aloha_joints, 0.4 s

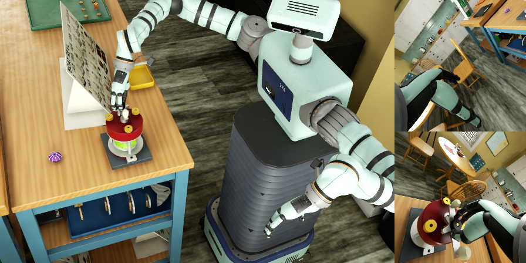R joints 96 67 -75 92 118 -63 16, 586 -161 187, -1 -1 -100, 68 73 -1, 22, tips 12 24 104, 23 58 105, 4 58 105. L joints -27 83 66 123 121 -99 53, 355 448 249, 0 0 -100, -100 0 0, 81, tips 13 10 103, 18 -89 104, 3 -90 105. Torso joints 213. Base. Camera 854 865 1188, -33 -60 -73, -91 40 8
[-0.479, 1.456, 1.149, 2.144, 2.119, -1.731, 0.919, 1.00, 0.013, 0.010, 0.103, 0.018, -0.089, 0.104, 0.003, -0.090, 0.105, 1.677, 1.161, -1.314, 1.600, 2.060, -1.102, 0.283, 0.27, 0.012, 0.024, 0.104, 0.023, 0.058, 0.105, 0.004, 0.058, 0.105, 0.213, 0.000, 0.000, 0.000]

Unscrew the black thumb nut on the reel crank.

[-0.477, 1.459, 1.145, 2.142, 2.116, -1.727, 0.918, 1.00, 0.013, 0.010, 0.103, 0.018, -0.089, 0.104, 0.003, -0.090, 0.105, 1.949, 1.072, -1.621, 1.768, 1.665, -1.408, 1.761, 0.33, 0.012, 0.020, 0.104, 0.021, 0.059, 0.105, 0.005, 0.059, 0.105, 0.213, 0.000, 0.000, 0.000]
